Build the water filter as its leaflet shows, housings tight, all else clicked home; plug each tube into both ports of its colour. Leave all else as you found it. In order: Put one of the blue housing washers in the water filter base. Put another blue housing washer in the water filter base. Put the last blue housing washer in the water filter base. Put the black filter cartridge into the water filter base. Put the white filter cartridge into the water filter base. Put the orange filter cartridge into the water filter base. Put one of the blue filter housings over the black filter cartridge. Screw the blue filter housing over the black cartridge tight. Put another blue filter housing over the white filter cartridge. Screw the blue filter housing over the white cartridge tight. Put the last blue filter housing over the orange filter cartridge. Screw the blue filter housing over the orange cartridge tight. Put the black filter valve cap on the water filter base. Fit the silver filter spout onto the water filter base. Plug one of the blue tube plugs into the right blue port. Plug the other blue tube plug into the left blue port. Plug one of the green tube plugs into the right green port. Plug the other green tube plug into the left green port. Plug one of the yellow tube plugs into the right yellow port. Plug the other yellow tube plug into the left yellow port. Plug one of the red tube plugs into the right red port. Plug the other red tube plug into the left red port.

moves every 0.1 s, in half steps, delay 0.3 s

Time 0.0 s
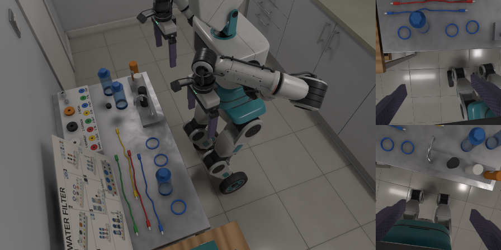C553 R481697485500600500457500590128e465643557 L513700403500600500458500591128e585648388

hold
R500494500 L500494500
R500480500e500482500 L500480500e500482500
R500464500e500464500 L500464500e500464500
R500454500e500456500 L500454500e500456500
R500450500e502456499 L500450500e499456503
R500454500e502458499 L500456500e499458503
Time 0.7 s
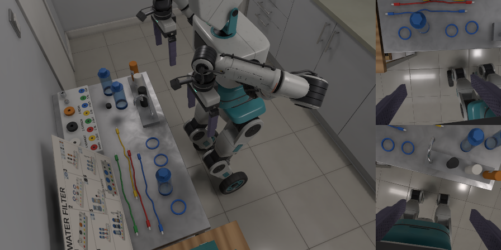C553 R481694485500600500457500590128e465641557 L513696403500600500458500591128e585647389

R500462500e500460500 L500462500e500460500
R500474500e497462502 L500474500e502464496
hold
L500500500
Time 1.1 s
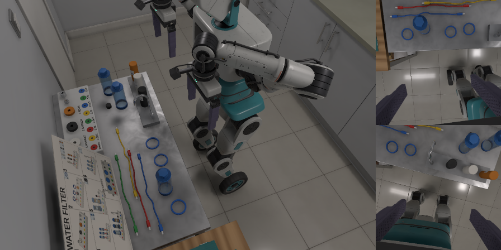C553 R481683485500600500457500590128e465631557 L513686403500600500458500591128e585637389

hold
hold
hold
hold
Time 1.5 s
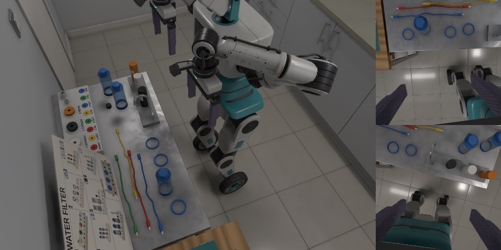C553 R481681485500600500457500590128e465627557 L513684403500600500458500591128e585633388

R502500499499502498500
R508502498499504494500
R514504496499506487500
R521504492499512482500
R528504488497516476500
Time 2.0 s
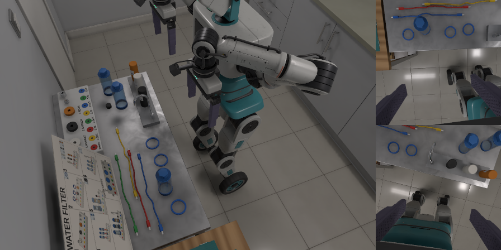C553 R481681485501600499458501591128e465627557 L513684403500600500458500591128e585633388

R536502486498520469500
R541498483498524462500
R545492478500528456500
R546484475503532450500
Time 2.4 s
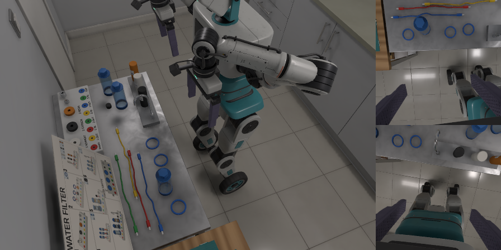C553 R487682483517599497468508594128e462629557 L513684403500600500458500591128e585633388

R546472471506536443500
R542462466508540439500
R535450461512544433500e475536508
R522436455516546425500
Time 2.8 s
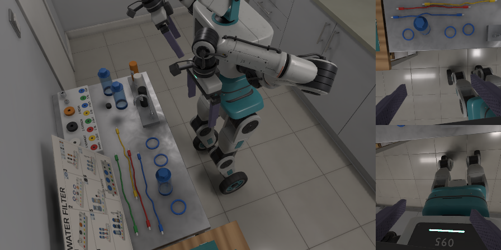C553 R497679478549587491495513599128e457635557 L513684403500600500458500591128e585633388

R502426448522546420500
R478418443526548415500
R453412440531546407500
R420414438535544403500e475562512
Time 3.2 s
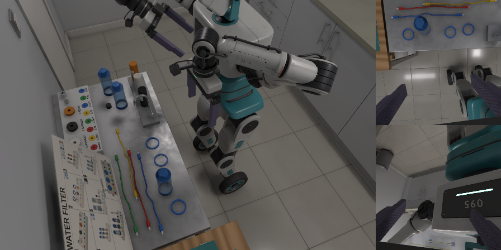C553 R503667468581553476531495595128e451643558 L513684403500600500458500591128e585632388

R386424437540542395500e480560517
R351438439542540390500e482566520
R314464440544536381500e484574521
R282508433545538376500e487578517
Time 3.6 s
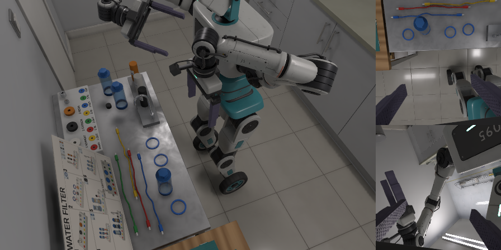C553 R489648455588500452539444573128e445656560 L513684403500600500458500591128e585632388

R290558424544542390500
R341590419541542425500e494556497
R403598418538538459500e496546489
R437596421537536480500e496538481
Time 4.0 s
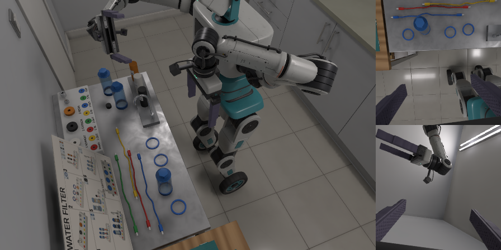C553 R447646440547457423485410541128e441672563 L513684403500600500458500591128e585632388

R449592430536536490500e497528479
R450586443535536493500e498528478 Le500502500
R449576456532536488500
R444562468528534477500
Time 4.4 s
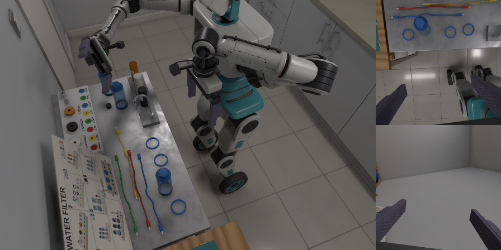C553 R425667423511473404466408522128e440682560 L513684403500600500458500591128e585632388

R441554479524534458500
R446544488519532438500
R462544495515530424500
R481550500516526416500e503510473
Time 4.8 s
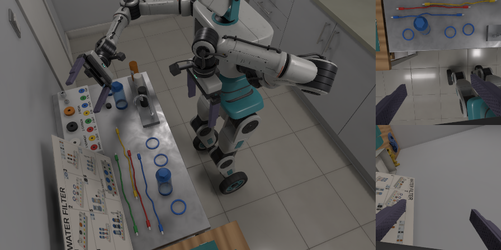C553 R413683415483497401456411510128e440688555 L513684403500600500458500591128e585632388

R499562505520522416500e503506473
R506572515528522425500e501486469
R507580528538520438500e500468477
R501580548547520449500e498448478
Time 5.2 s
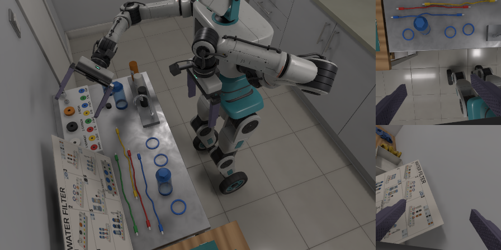C553 R406694414470525408415449514128e440691549 L513684403500600500458500591128e585632388

R488574570551522461500e503434482 Le502500499
R479556587552522470500e504430484
R477536595550524475500e510430489
R481514597543524479500e510432489
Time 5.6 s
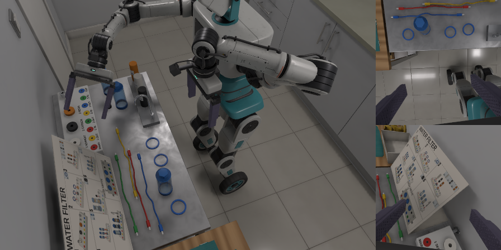C553 R407711422475563426403486520128e440685544 L513684403500600500458500591128e585632388

R486498594537522480500e512438493
R491486587533522481500e514444489
R496478576527520482500e515452494
R500474567521518485500e514458496
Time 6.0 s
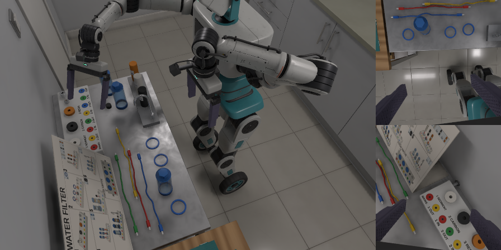C553 R402717442479588456406495534128e442670542 L513684403500600500458500591128e585632388

R501472560518516487500e514462496
R503474549514514489500e511468496
R503476537512510493500e510476497
R505482527509508495500e507484496
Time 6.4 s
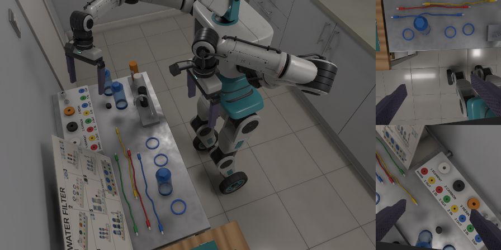C553 R402712459486596476412499547128e445659541 L513684403500600500458500591128e585633388

R502488520507506496500e506488494
R501492509
hold
hold
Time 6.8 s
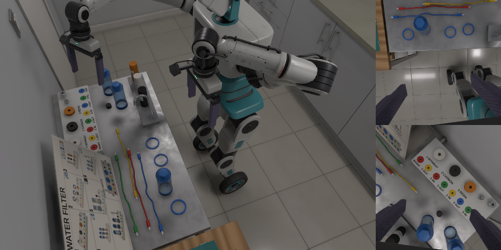C553 R403708467490598485416500554128e447653541 L513684403500600500458500591128e585633388

R500502500
B500500503
B499500511
R500500500 B498500522
B498500532
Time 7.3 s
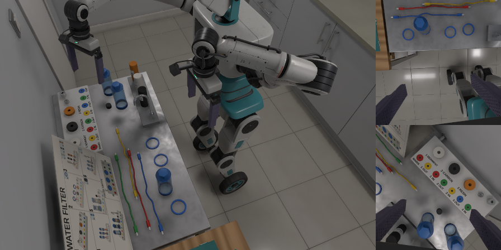C553 R403707467490598486416500554128e447652540 L513684403500600500458500591128e585632388

R501498497 L503500498 B497500542
R501500497 B497500550
B496500558
R502500499 B495500564
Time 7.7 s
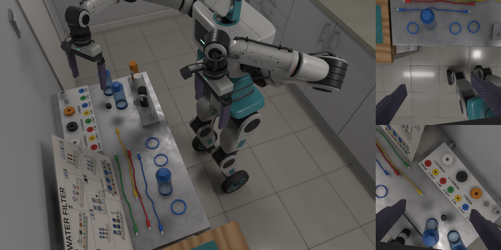C553 R407707456491598485412500548128e446653534 L521684400500600500451500587128e592632391

B495499570
R502498499 B495499574
B495500577
B495500578
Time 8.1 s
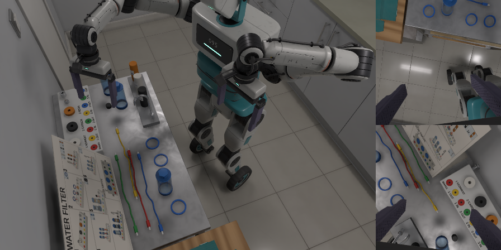C553 R420707430494599484405500531128e444653515 L543684397500600500436500577128e614633400

L503500501 B494500578
R500500500 B494499577
B495499574
B495500570
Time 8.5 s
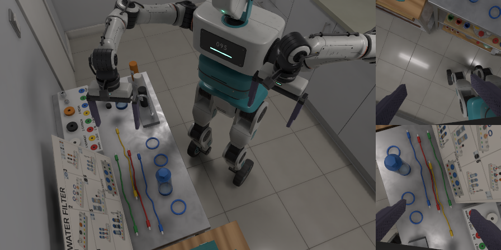C553 R444707401498599483400500507128e447653490 L571684398500600500419500559128e638633418

B496500565
R500500500 B496500559
B496500551
L497498499 B497500542
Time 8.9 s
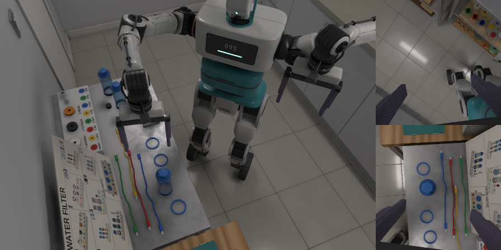C553 R471707381502599483401500485128e455653467 L596684406500600500408500540128e658633441

R498500501 B498500533
R496500500 B499500524
B499500514
L497500499
